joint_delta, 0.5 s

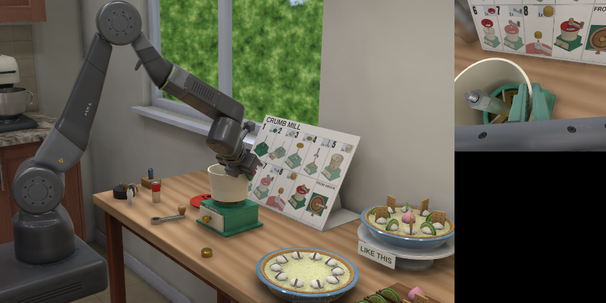R joints 22 36 87 61 40 99, 616 -124 1025, 65 34 -68, 33 -93 -15, 5. Torso joints 502. Base. Camera -329 -1253 1500, 59 76 -26, 79 -61 0

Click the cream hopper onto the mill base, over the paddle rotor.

R505520502524498470495 B500500500
